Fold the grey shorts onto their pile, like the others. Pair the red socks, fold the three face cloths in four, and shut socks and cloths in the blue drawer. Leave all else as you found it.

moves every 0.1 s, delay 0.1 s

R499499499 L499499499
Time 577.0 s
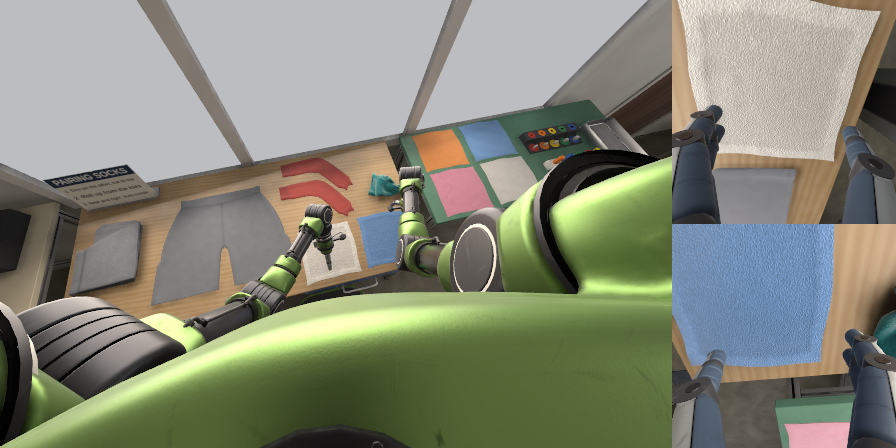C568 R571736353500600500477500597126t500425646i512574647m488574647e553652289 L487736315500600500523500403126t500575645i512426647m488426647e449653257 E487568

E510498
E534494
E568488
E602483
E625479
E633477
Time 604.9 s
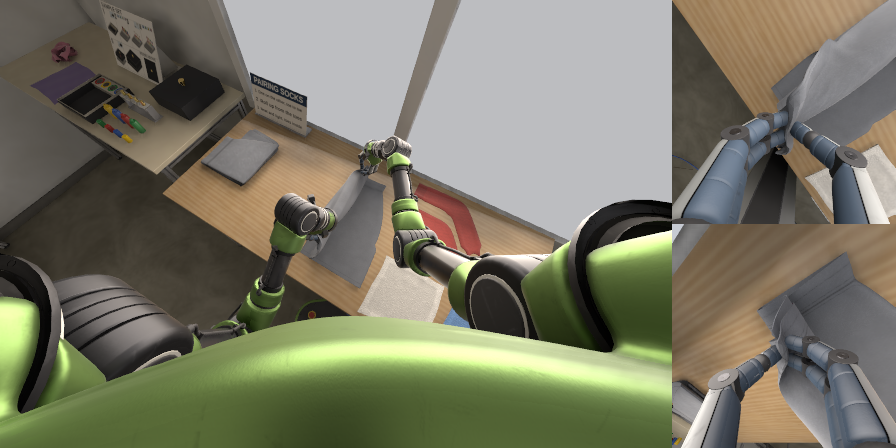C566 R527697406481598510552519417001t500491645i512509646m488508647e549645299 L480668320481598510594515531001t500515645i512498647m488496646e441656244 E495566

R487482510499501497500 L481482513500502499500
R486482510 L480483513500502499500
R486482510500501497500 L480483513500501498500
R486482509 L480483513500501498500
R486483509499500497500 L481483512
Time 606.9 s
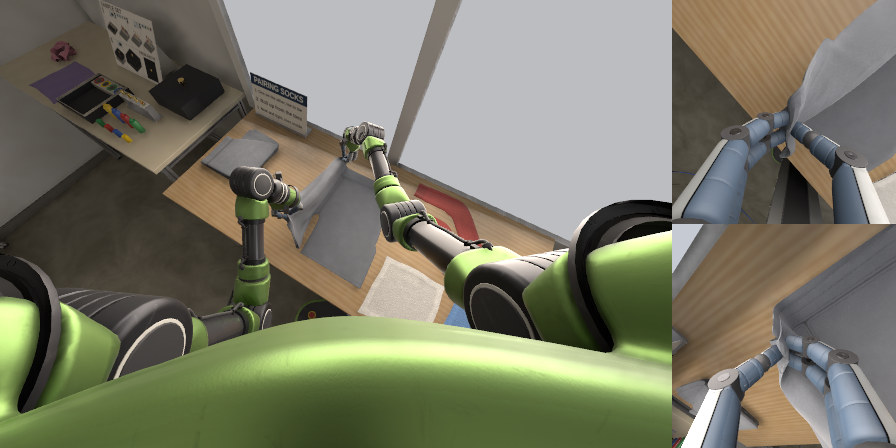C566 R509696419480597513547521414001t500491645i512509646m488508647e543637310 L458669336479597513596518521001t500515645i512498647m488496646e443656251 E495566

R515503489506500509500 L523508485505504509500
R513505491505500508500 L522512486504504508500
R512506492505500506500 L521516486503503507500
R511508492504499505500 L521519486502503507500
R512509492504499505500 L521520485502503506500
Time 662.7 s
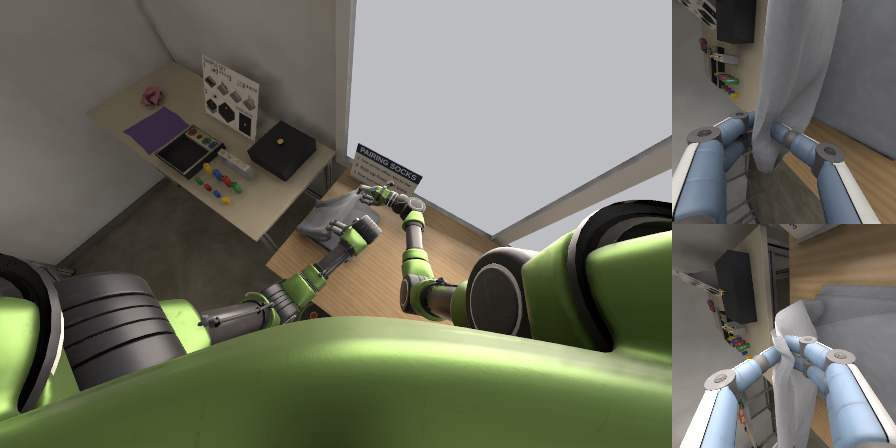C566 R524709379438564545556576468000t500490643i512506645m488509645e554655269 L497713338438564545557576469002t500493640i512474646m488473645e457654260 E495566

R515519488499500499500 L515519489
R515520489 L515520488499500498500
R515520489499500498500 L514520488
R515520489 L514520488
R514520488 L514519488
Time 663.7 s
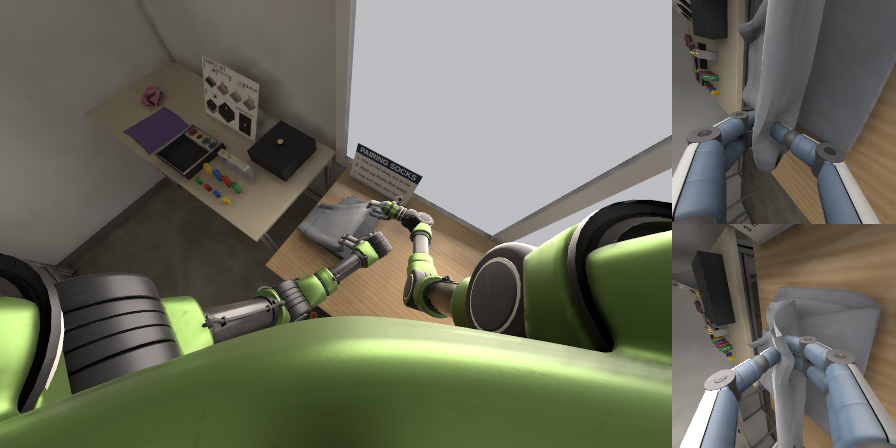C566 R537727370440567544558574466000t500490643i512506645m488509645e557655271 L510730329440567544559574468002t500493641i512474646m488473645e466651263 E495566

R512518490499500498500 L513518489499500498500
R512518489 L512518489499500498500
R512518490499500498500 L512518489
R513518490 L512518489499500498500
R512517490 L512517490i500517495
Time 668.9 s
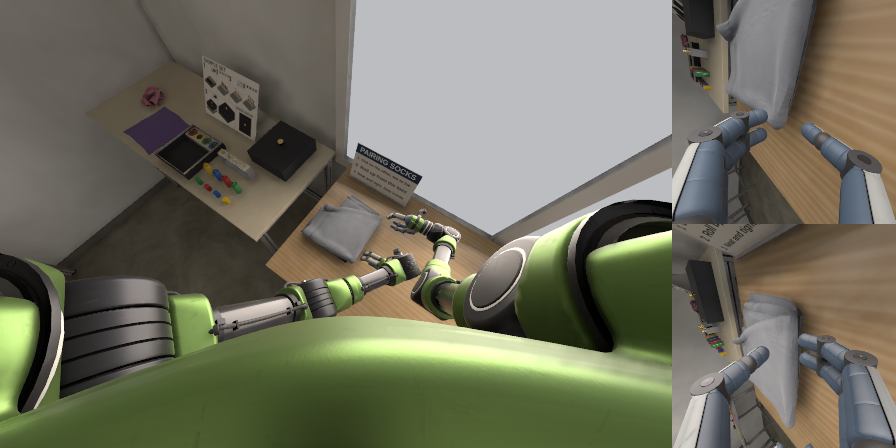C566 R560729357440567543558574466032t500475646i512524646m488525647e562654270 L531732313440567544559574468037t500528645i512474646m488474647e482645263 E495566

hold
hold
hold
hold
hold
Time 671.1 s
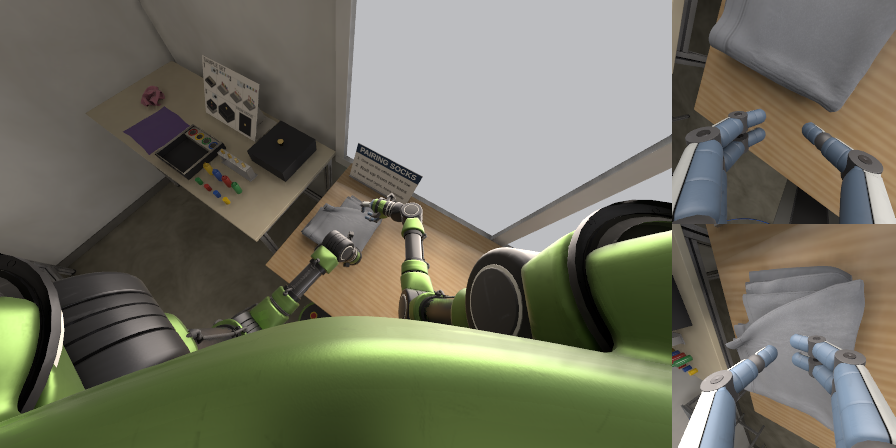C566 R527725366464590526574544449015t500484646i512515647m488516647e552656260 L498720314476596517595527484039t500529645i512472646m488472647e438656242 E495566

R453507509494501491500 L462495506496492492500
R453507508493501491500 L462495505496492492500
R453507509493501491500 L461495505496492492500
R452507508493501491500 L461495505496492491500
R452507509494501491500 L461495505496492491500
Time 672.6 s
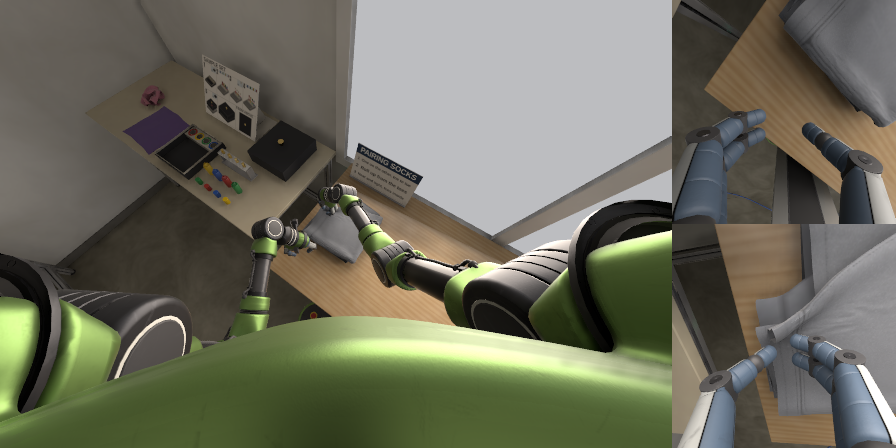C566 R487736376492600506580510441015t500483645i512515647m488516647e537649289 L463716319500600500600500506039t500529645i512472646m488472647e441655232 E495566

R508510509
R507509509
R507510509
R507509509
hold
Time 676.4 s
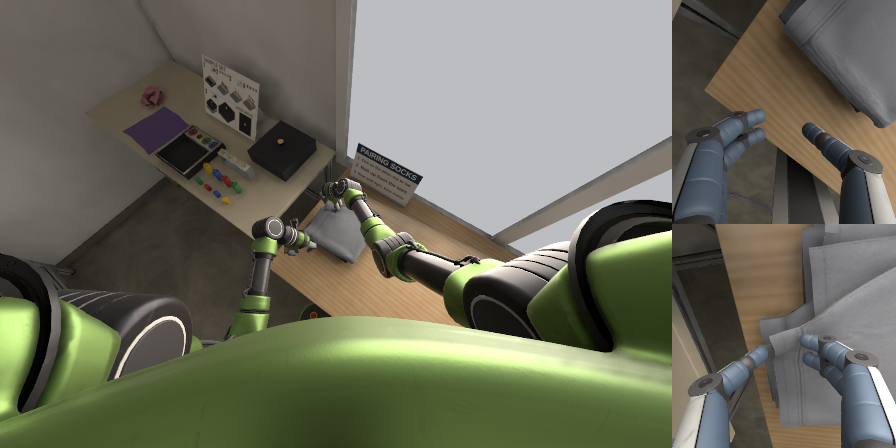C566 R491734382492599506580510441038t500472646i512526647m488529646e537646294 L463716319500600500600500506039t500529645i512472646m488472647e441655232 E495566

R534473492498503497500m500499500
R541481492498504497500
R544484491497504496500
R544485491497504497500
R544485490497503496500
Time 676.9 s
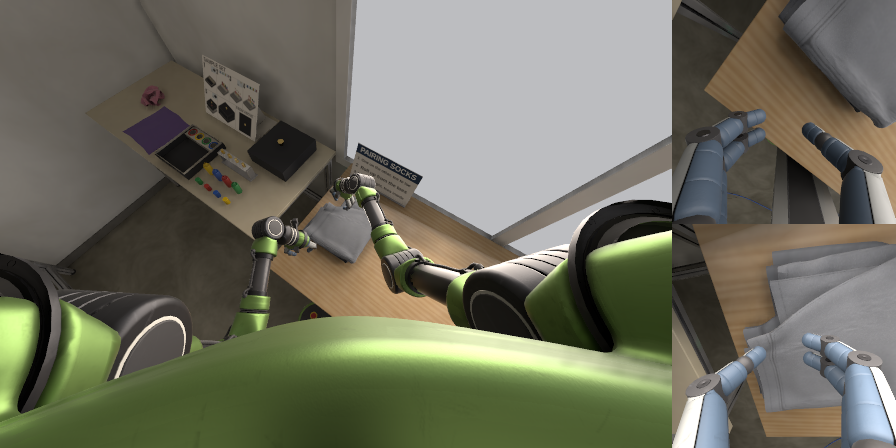C566 R505724379495600504578506437040t500471646i512528647m488529647e543651284 L463716319500600500600500506039t500529645i512472646m488472647e441655232 E495566

R544485490497503496500
R542486491498503496500
R531490493
R517494496
hold
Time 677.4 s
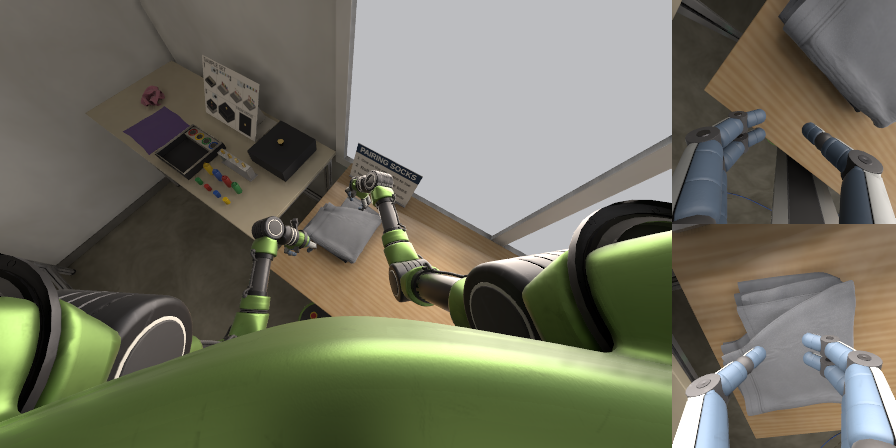C566 R522719376500600501575501434040t500471646i512528647m488528647e548653278 L463716320500600500600500506039t500529645i512472646m488472647e440655232 E495566

hold
hold
hold
B497494494
B491485485
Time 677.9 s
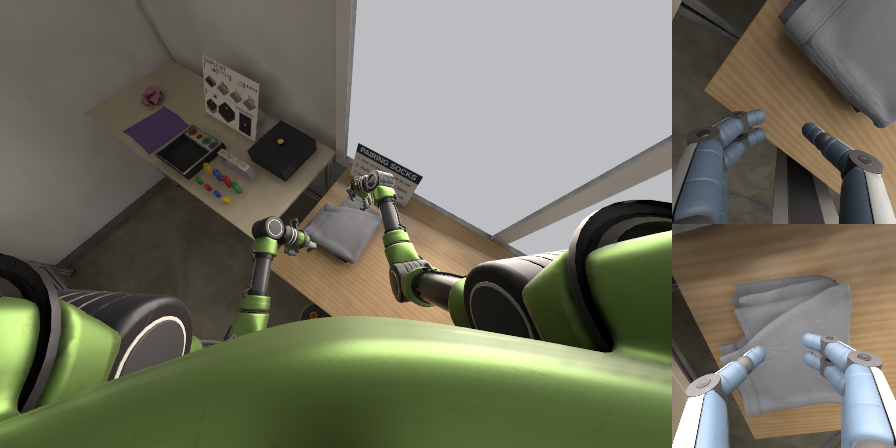C566 R522719375500600501575500434040t500471646i512528647m488528647e549653278 L464716319500600500600500506039t500529645i512472646m488472647e441655232 E495566

B484473473
R506499497500500501500 B478463464
B473454455
B469448448
B466444443
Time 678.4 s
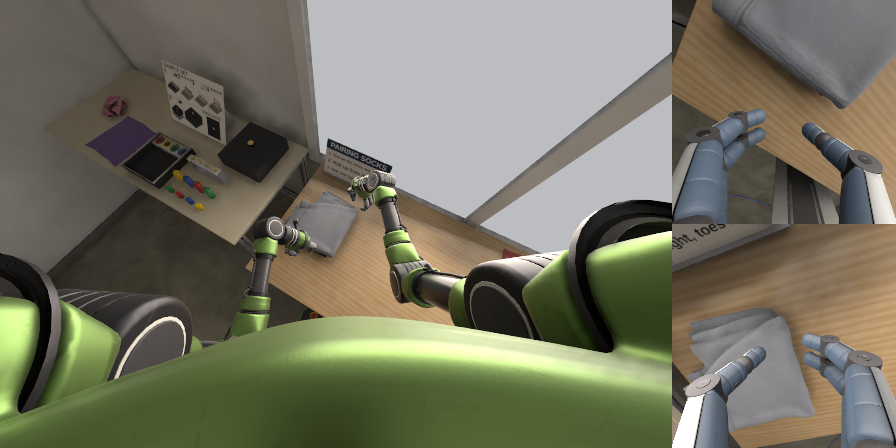C566 R523719375500600500575500434040t500471646i512528647m488528647e545653279 L464716319500600500600500506039t500529645i512472646m488472647e439655231 E495566

B464442441
B464443442
B467446444
B470451449
B474457456
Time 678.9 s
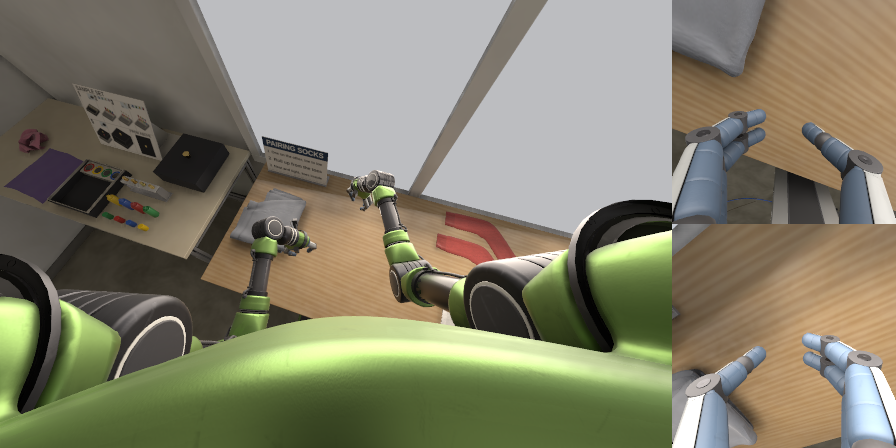C566 R522719376499600501575501434040t500471646i512528647m488528647e546653279 L463716320500600500600500506039t500529645i512472646m488472647e439655233 E495566

B480466466
B487476476
B493488487
B498493494
B501490492
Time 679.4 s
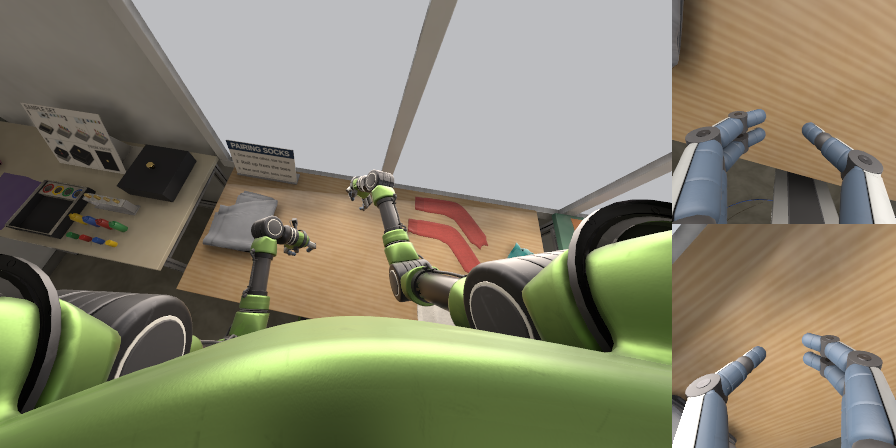C566 R520719376499600501575501434040t500471646i512528647m488528647e545653280 L462716320499600500600501506039t500529645i512472646m488472647e438656233 E495566

B501478483
B500466473
B500455465
B500447458
B500440453
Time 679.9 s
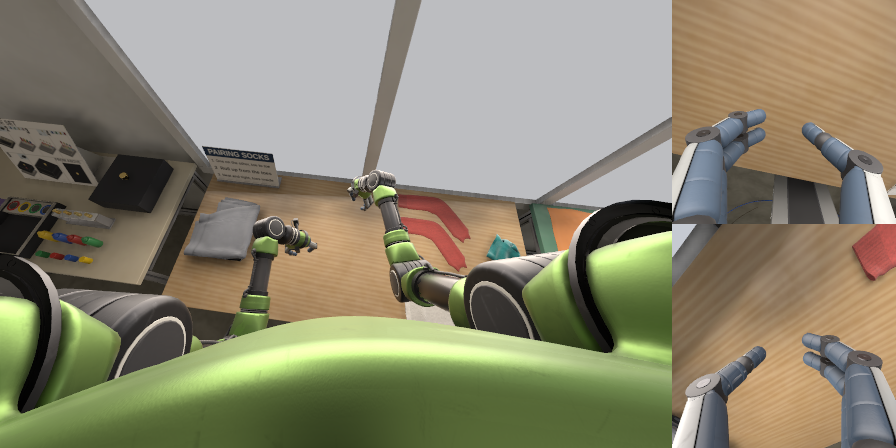C566 R524719375500600500575500434040t500471646i512528647m488528647e547653279 L465716320500600500600500506039t500529645i512472646m488472647e440656231 E495566

R499499499 B500437450
B500435449
B500437449
B500439451
B500444455
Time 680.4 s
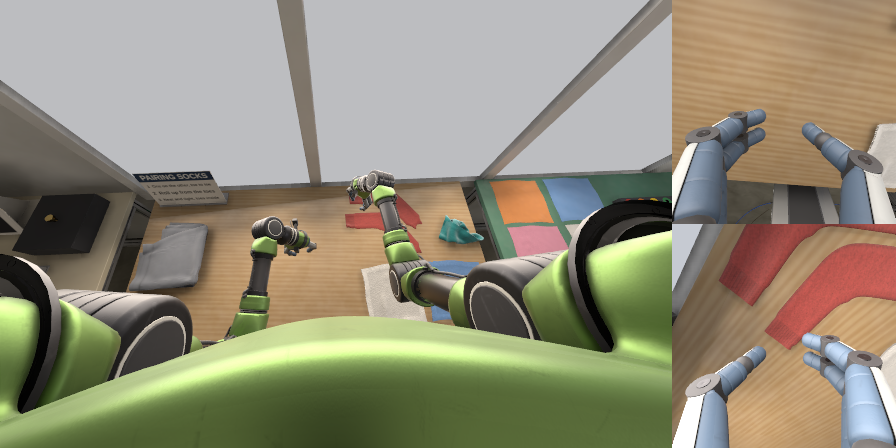C566 R522719375500600500575500434040t500471646i512528647m488528647e544653278 L463716319500600500600500506039t500529645i512472646m488472647e437655230 E495566

B500450460
B500458467
B501468475
B501480484
hold
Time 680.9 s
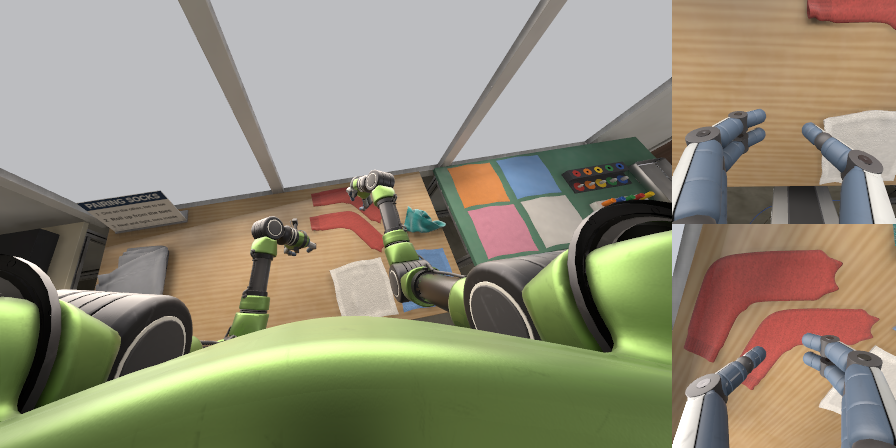C566 R521719375499600500575501434040t500471646i512528647m488528647e544653278 L462716319499600500600501506039t500529645i512472646m488472647e437655232 E495566

hold
hold
hold
hold
hold
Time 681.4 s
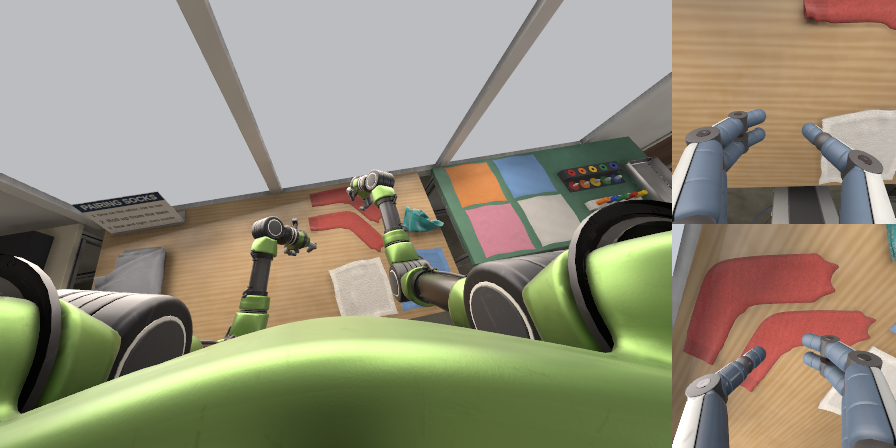C566 R523718376500600501575500434040t500471646i512528647m488528647e549653279 L464716320500600500600500506039t500529645i512472646m488472647e442655233 E495566

hold
hold
hold
hold
hold
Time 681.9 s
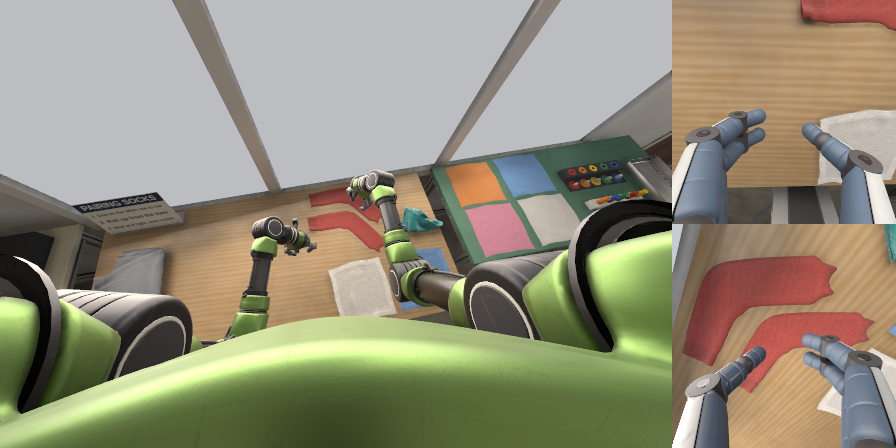C566 R522719376500600500575500434040t500471646i512528647m488528647e548653278 L463716320500600500600500506039t500529645i512472646m488472647e440655232 E495566

L500499499
R501499499e500503500 Le500504501
Re500507500 Le500507501
Re500511500 Le500511500
R500498499e500514500 L500499499e500514500
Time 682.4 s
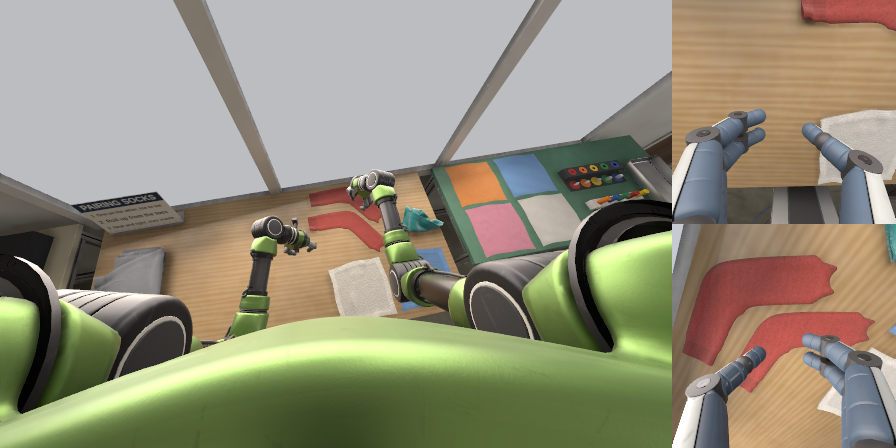C566 R522717375500600500575500434040t500471646i512528647m488528647e548653278 L463715320500600500600500506039t500529645i512472646m488472647e440655232 E495566

Re500516500 Le500517501
Re500519500 Le500519501
Re500522500 Le500522502
Re500524501 Le500524502
Re500526502 Le500526503
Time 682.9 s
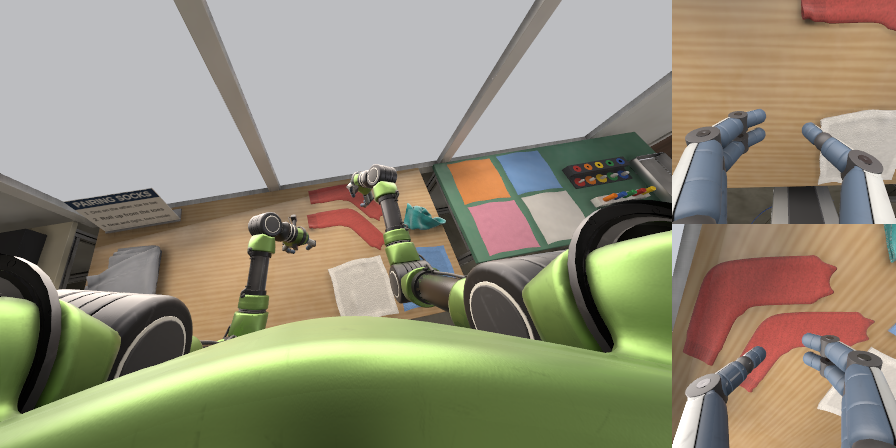C566 R522709376500600501575501434040t500471646i512528647m488528647e548653278 L463707320500600500600500506039t500529645i512472646m488472647e440655232 E495566

Re500526502 Le500527504
Re500526503 Le500528505
Re499526504 Le500528506
Re499526504 L500499499e500528506
Re499526505 Le500528507
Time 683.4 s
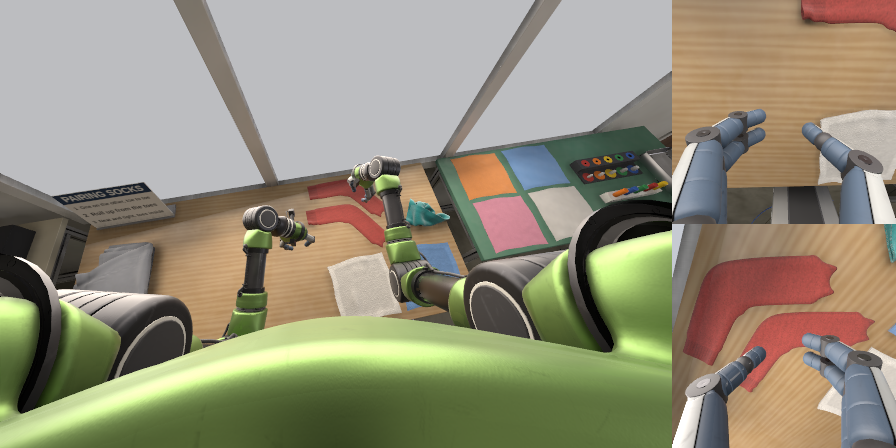C566 R522698375500600501575500434040t500471646i512528647m488528647e548653279 L463696320500600500600500506039t500529645i512472646m488472647e441656234 E495566

Re499526506 Le500528508
Re499526506 Le501529509
Re499526507 Le501529510
Re499526508 Le501529511
Re499525508 Le501528511
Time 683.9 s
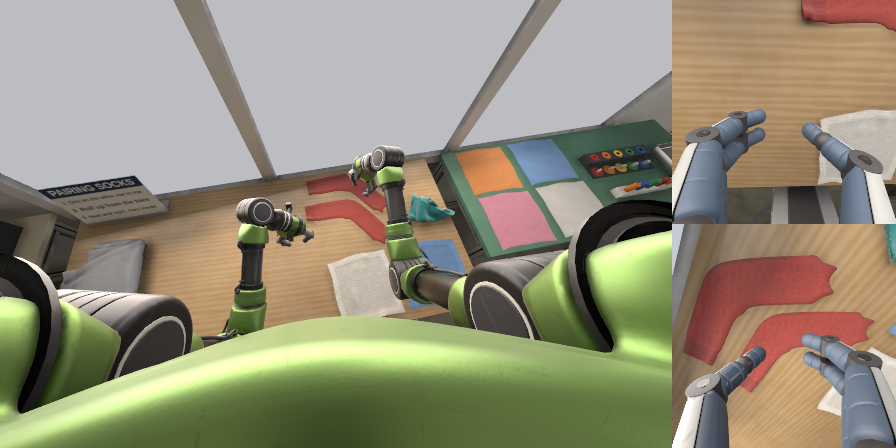C566 R522687376500600501575501434040t500471646i512528647m488528647e547653281 L463684320500600500600500506039t500529645i512472646m488472647e441656237 E495566

R500500499e499522508 L500500499e501525510
Re499518507 Le501521509
R500500499e499515506 L500500499e500517508
Re499511505 Le500513507
L500501499
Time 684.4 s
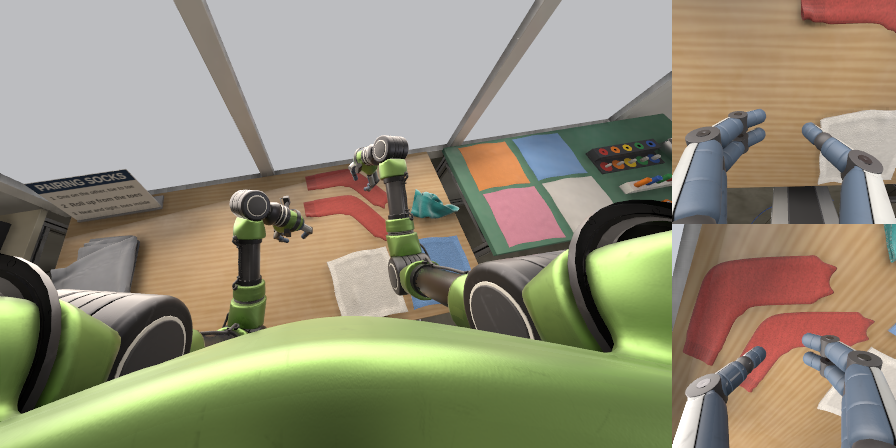C566 R522679376500600501575501434040t500471646i512528647m488528647e547652283 L463676320500600500600500506039t500529645i512472646m488472647e441656240 E495566

R500500499
hold
hold
R505506501500501500500t500502500i500499500m500499500 L504504516500497500500t500499500i500501500m500502500
R511511503t500507498i500495499m500495499 L508508534500495500500t500493499i500506499m500506499
R515515506500502500500t500503500i500498500m500498500 L511512550500493500500t500497500i500502500m500502500
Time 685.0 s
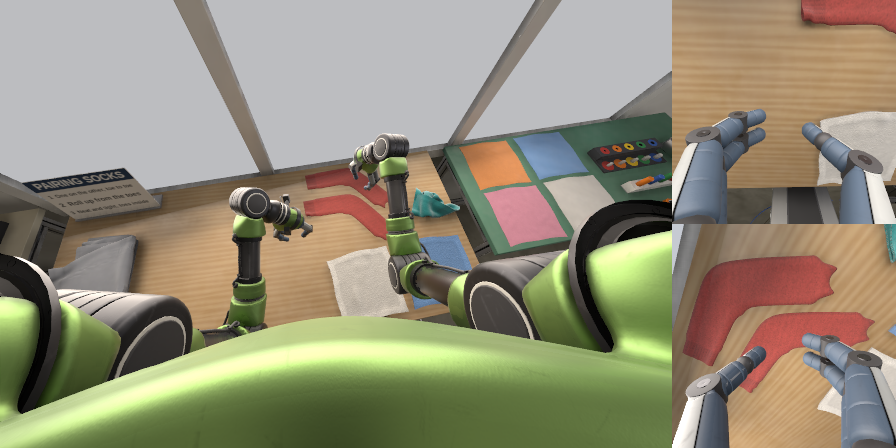C566 R523679376500600501575500434037t500474645i512527646m488527646e547652284 L464676324500600500600500508036t500527645i512473646m488474646e441656244 E495566

R517517507500502500500t500507498i500494499m500494499 L512513555500492500500t500492498i500507498m500507498
R517516507500502500500t500497501i500501501m500500501 L512513555501492500500t500503501i500499501m500498501
R517516506500502500500 L512512555501492500500i500498501m500498501
R517516506500502500500 L512512554501492500500
R516516506500502500500i500501500m500501500 L512512554501492500500
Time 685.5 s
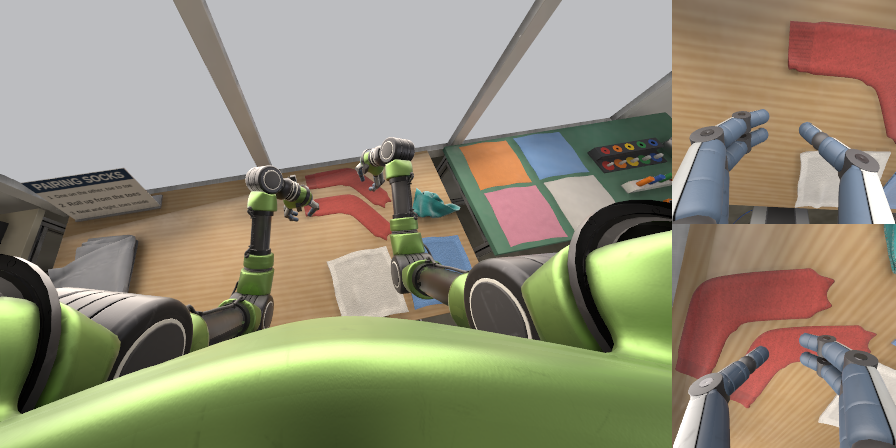C566 R529685378500600500573500432035t500474645i512525647m488525647e549652283 L469681344500600499598500518034t500526645i512475647m488475647e443655258 E495566

R516516506500502500500 L512513555501492500500m500499500
R516516507500502500500 L512513555501492500500
R516516507500502500500 L512513555501492500500
R516516506500502500500 L512513555501492500500
R516517506500503499500 L512512555501492500500
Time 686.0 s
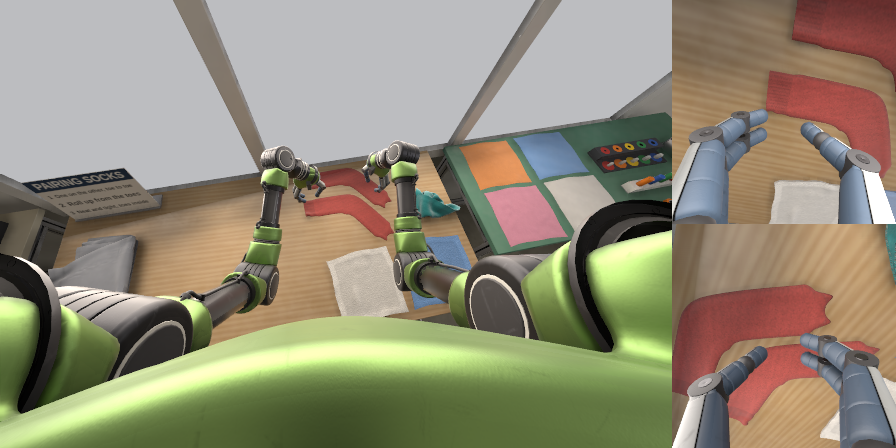C566 R536692382500600500571500430036t500473646i512526647m488526647e550651284 L473687366500600499596500529036t500527646i512474647m488474647e445651276 E495566

R515518505 L512513554501492500500
R512520504 L511515553501493500500
R510521503500501500500 L510519552501493500500
R506522502 L509524550501494500500
R503523501 L508530546501495500500
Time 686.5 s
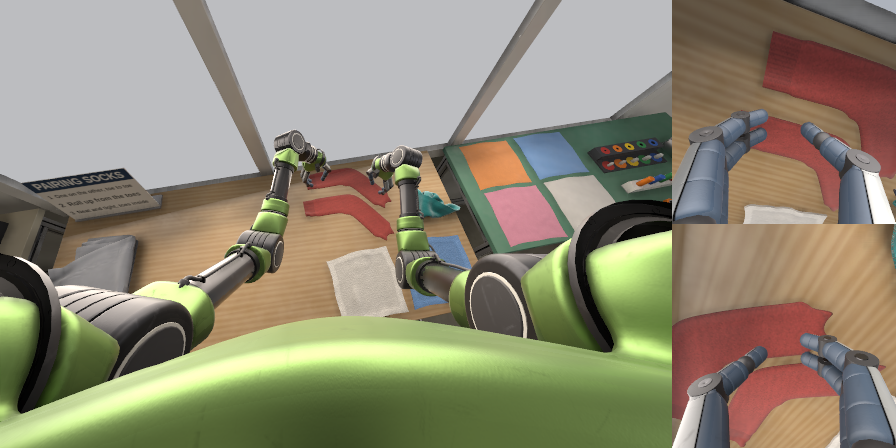C566 R541700384500600499569499428036t500473646i512526647m488526647e552651285 L478694389500600499592501539036t500527646i512474647m488474647e449642295 E495566

R501523500 L506539535
R500522499 L504544524e506469536
R500515499 L501535511e503479524
hold
R500502499
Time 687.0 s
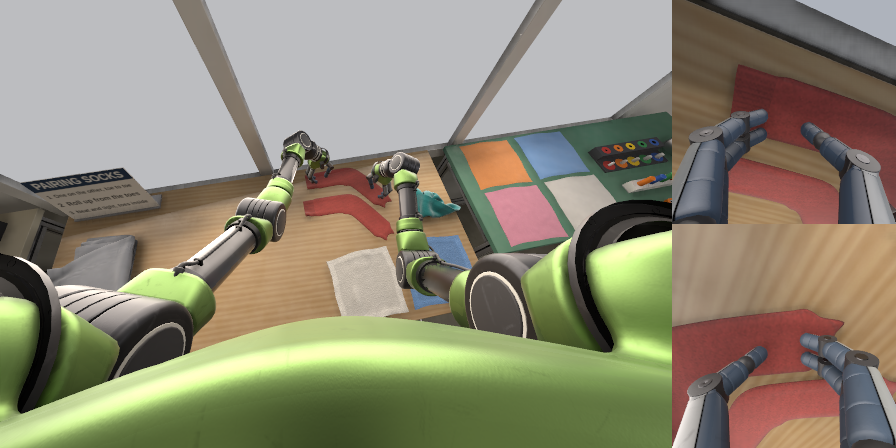C566 R542708384500600499569499428036t500473646i512526647m488526647e552651284 L480708401500600499591501542036t500527646i512474647m488474647e451628311 E495566

hold
hold
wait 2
L500499499
hold
R500499499
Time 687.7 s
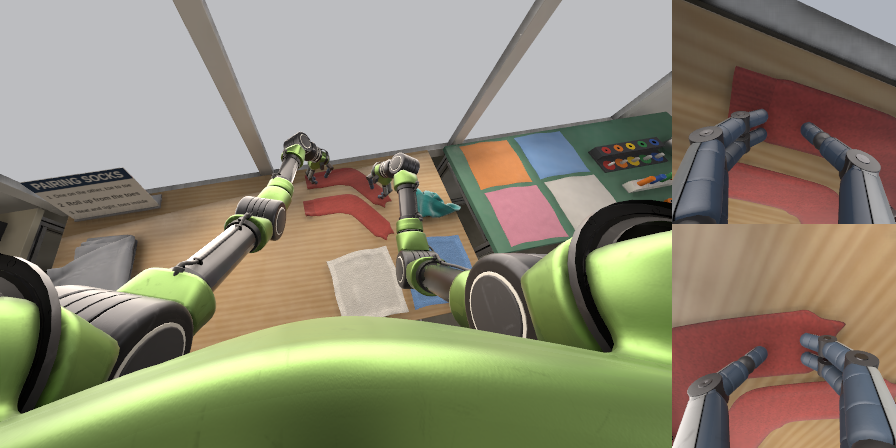C566 R542709384500600499569499428036t500473646i512526647m488526647e552651285 L480709401500600500591500542036t500527646i512474647m488474647e452627311 E495566

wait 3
R500501499 L500501498
R500502499 L500502498
R500503499 L500503498
L499502499
R500502499 L499502499
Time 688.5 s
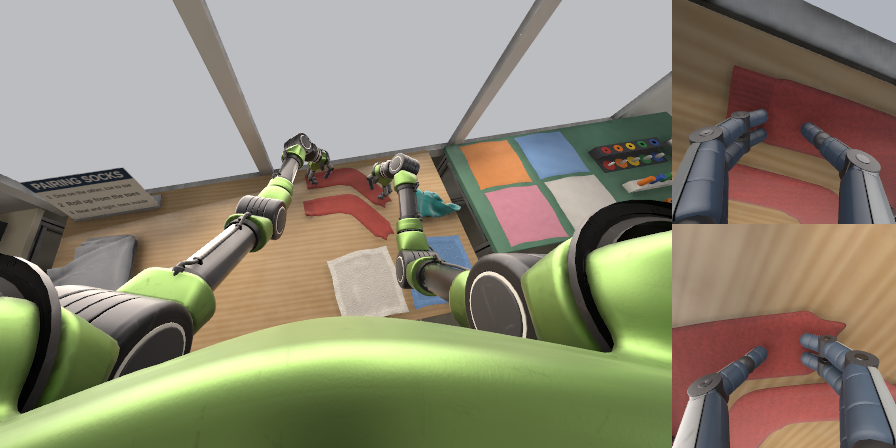C566 R542710384500600499569499428036t500473646i512526647m488526647e552651285 L480710401500600500591501542036t500527646i512474647m488474647e452627312 E495566

R499502499 L499502499
R499503499 L500503498
R499503499 L500503498
R500503499 L500503498
R500503500 L499503498
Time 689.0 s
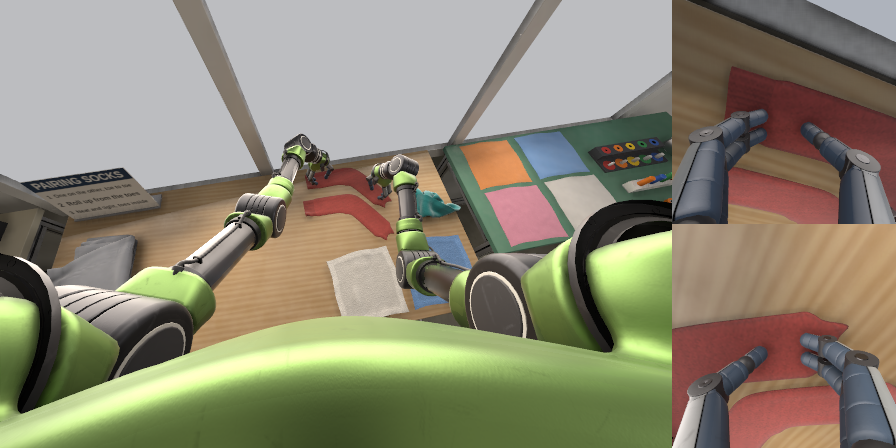C566 R542711384500600499569499428036t500473646i512526647m488526647e552651285 L480711401500600500591500542036t500527646i512474647m488474647e452626313 E495566

hold
hold
R500502499 L499502498
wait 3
R499501500t500505500i500495500m500495500 L500502498t500495500i500505500m500505500
L501502499
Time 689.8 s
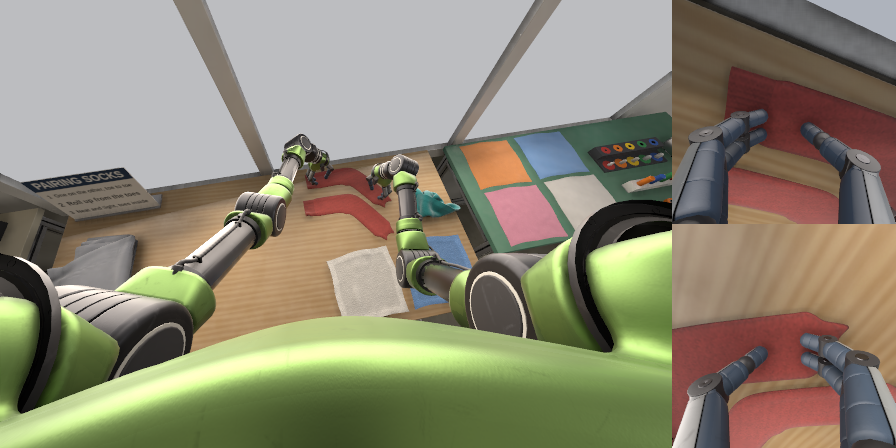C566 R542711385500600499569500428035t500474645i512525647m488525647e552651286 L480711402500600500591500542035t500526645i512475647m488475647e452626314 E495566

R498502501t500505500i500495500m500495500 L502502499t500495500i500505500m500505500
R497502501t500505500i500495500m500495500 L503502499t500495500i500505500m500505500
R497502502t500505500i500495500m500495500 L503501499t500495500i500505500m500505500
R497502502t500505500i500495500m500495500 L503502499t500495500i500505500m500505500
R497502501t500505500i500495500m500495500 L503502500t500495500i500505500m500505500
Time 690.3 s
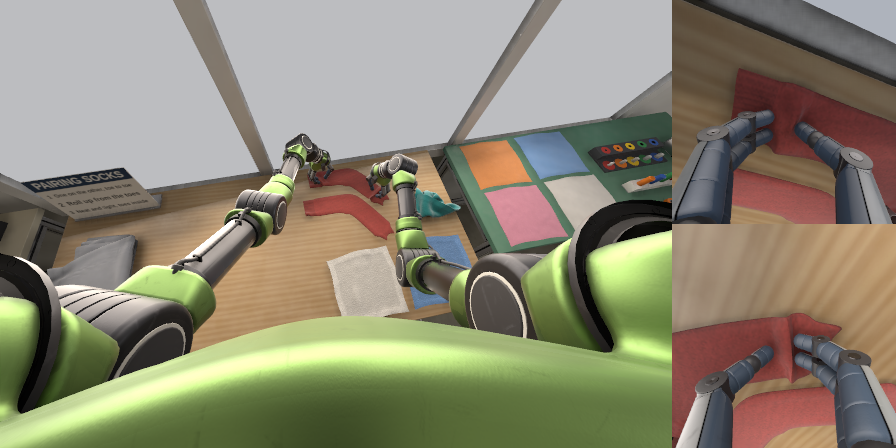C566 R541711386500600500569500428019t500481645i512518646m488518646e552651287 L482711402500600500591500542020t500519645i512482647m488482647e453624315 E495566

R497502501t500505500i500495500m500495500 L503502500t500495500i500505500m500505500
R497502501t500505500i500495500m500495500 L503502499t500495500i500505500m500505500
R497502501t500505500i500495500m500495500 L503502499t500496500i500505500m500505500
R497502501t500505500i500495500m500495500 L502502499t500496500i500505500m500505500
R497502501t500505500i500495500m500495500 L502501499t500496500i500505500m500505500
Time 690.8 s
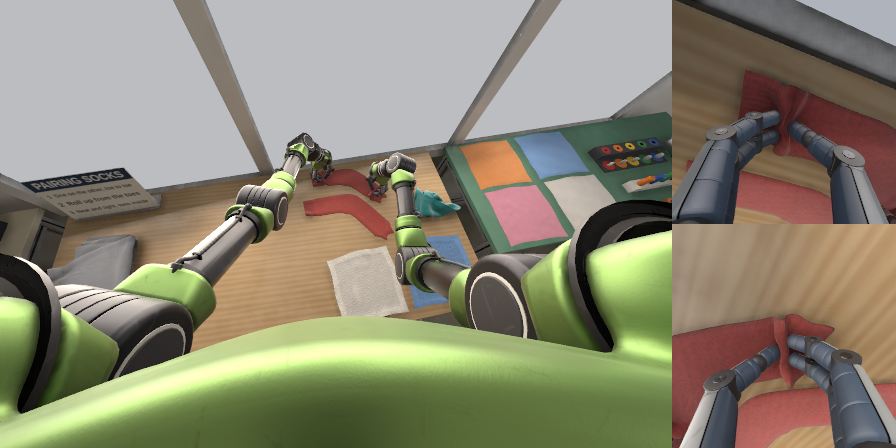C566 R540711387500600500569500428007t500488645i512511646m488511646e551650287 L483711403500600500591500542007t500513645i512488646m488488646e453622317 E495566

R497503501t500505500i500495500m500495500 L502502499t500496500i500505500m500505500
Rt500505500i500495500m500495500 L501502498t500496500i500505500m500505500
R499502499t500505500i500495500m500495500 Lt500495500i500505500m500505500
Rt500501500i500494500m500494500 Lt500499500i500506500m500506500
R499503499500500500500t500500499i500493499m500499499 L500502497t500498499i500503499m500503499
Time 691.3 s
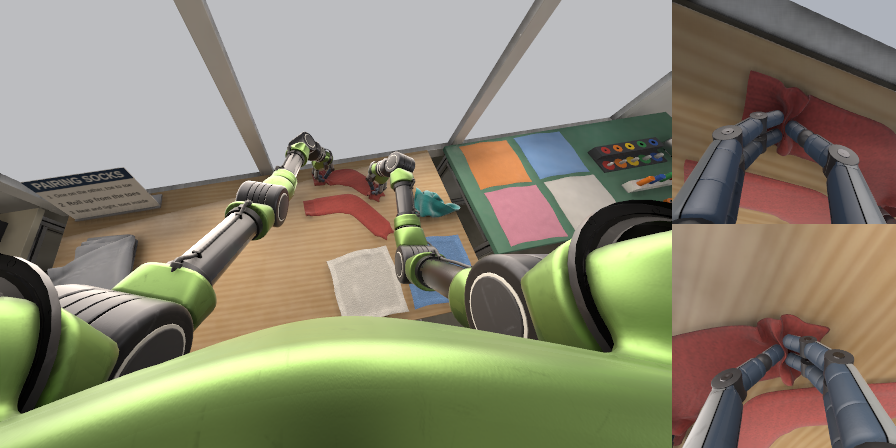C566 R540711388500600500569500428000t500492646i512507648m488508648e551650289 L484711404500600500591500542001t500510646i512491648m488492648e454620318 E495566

Rt500507497i500495497m500494497 Lt500488495i500510496m500510496
Rt500517492i500489494m500488494 Lt500479490i500516492m500516492
Rt500524487i500483491m500481491 Lt500474485i500521489m500521489
Rt500526485i500480490m500480490 L499502497
hold
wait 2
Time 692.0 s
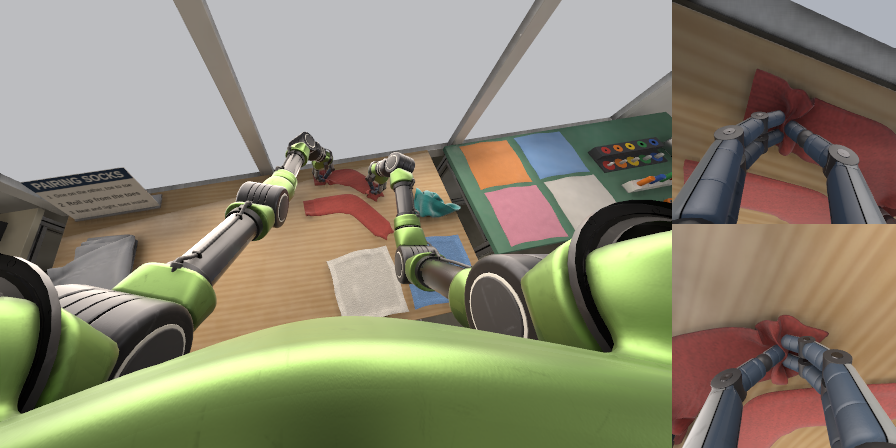C566 R539711387500600500569500428000t500492645i512506647m488505646e551650288 L484711404500600500591500542000t500509646i512492647m488493647e454621318 E495566

hold
R500494496 L499494495
R500486493 L499487493
R500479492 L499480491
R500475491 L498475490
R499474489 L499474489
R499475488 L499475489
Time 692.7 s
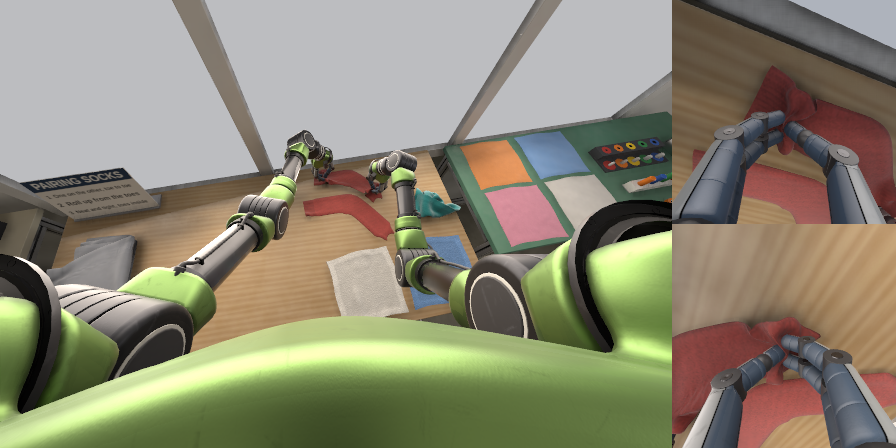C566 R539706385500600500569500428000t500493645i512506647m488504646e551651285 L484706401500600500591500542000t500509645i512493647m488493647e453628311 E495566

R499476487 L499477488
R500477486 L499478487
R500479484 L500479485
R501479482 L501480483
R501481480 L501481481
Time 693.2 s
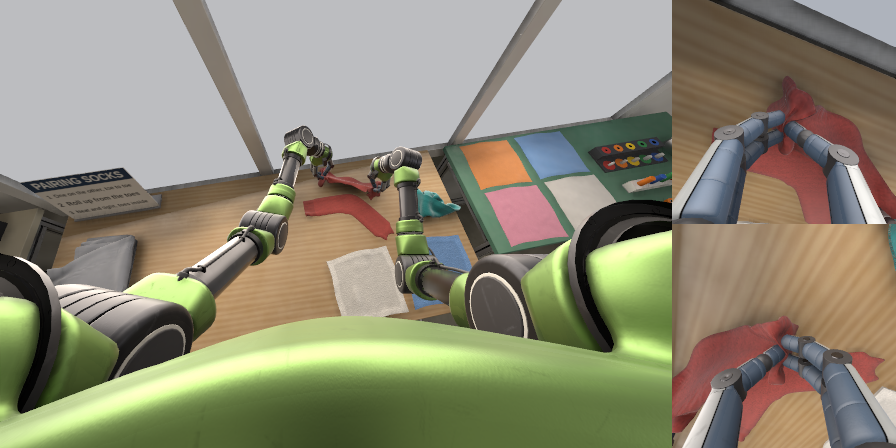C566 R539696380500600500569500428000t500493645i512506647m488504646e551652281 L484697397500600500591500542000t500509645i512493647m488493647e452634304 E495566

R502484478500501500500 L501483480
R503488477 L503487478
R504492475500502500500 L504490477500501500500
R504495474 L505493476
R504497473500502500500 L506496476500502500500
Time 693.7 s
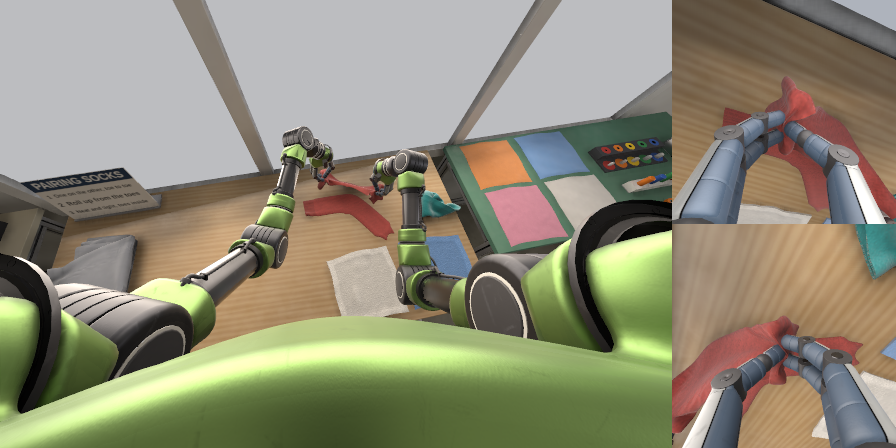C566 R540690372500600500568500427000t500493645i512506647m488504646e551654275 L485690389500600500591500542000t500509645i512493647m488493647e452640297 E495566

R504498474 L506497475500502500500
R504498475500502500500 L506498476500502500500
R503499482 L504499482
R502499489 L502499490
hold
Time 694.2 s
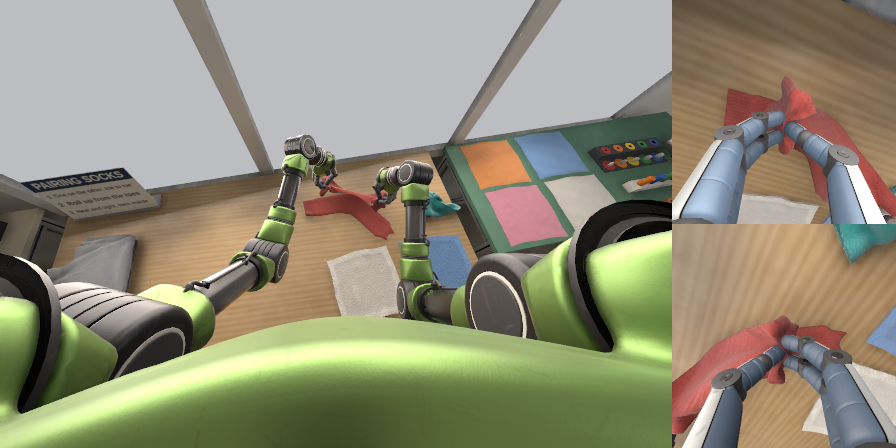C566 R542690362500600500566500425000t500493645i512506647m488504646e551656265 L487689380500600500592500540000t500509645i512493647m488493647e451645289 E495566

R500500499499500500500
hold
hold
hold
hold
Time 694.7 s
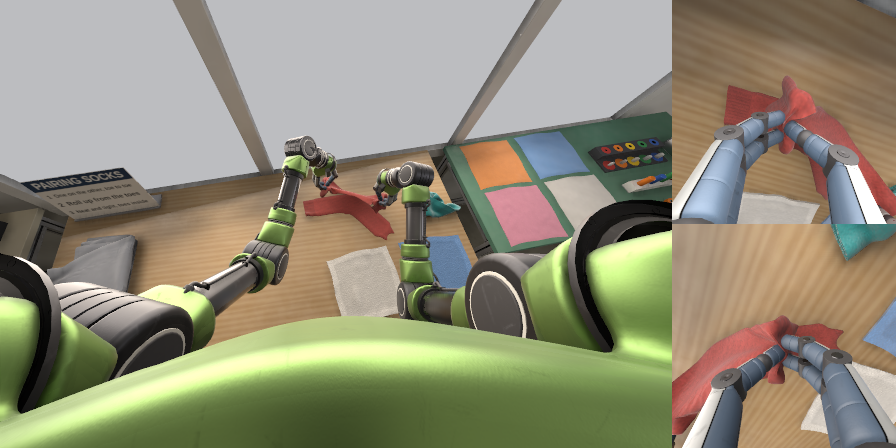C566 R542690361500600499566500425000t500493645i512506647m488504646e551656265 L487689379500600500592500540000t500509645i512493647m488493647e451645289 E495566

R502497506499500498500 L502497507500500501500
R504495514498500496500 L505496514499501503500
R505493521497500495500 L507494521499501505500
R506493523497500495500 L508495523498501506500
R506493523497500495500 L508494523498500506500
R506493522497500495500 L508493523498500506500
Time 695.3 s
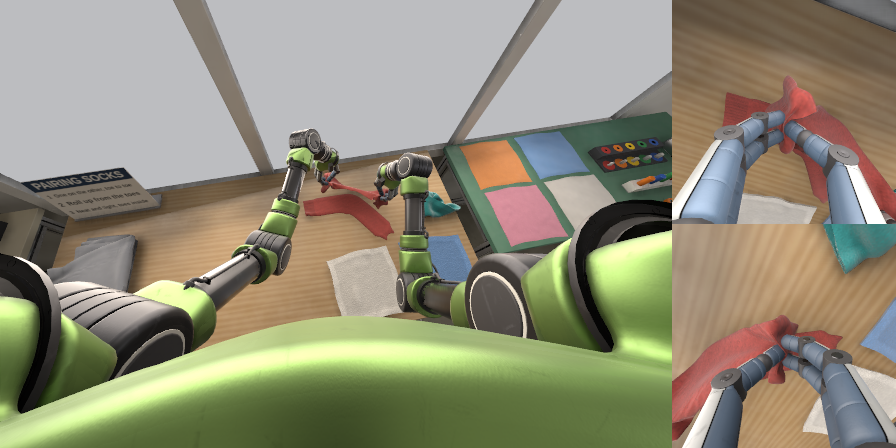C566 R544688368505600496566494425000t500493645i512506647m488504646e551654274 L489688386494600498592506539000t500509645i512493647m488493647e455639298 E495566

R505493522496500495500 L508493522499500506500
R505494520496500495500 L507494520499500506500
R501499510496500495500 L503500510499500506500
R498506497496500495500 L499506497498500506500
R495511487496500494500 L496511487498500506500
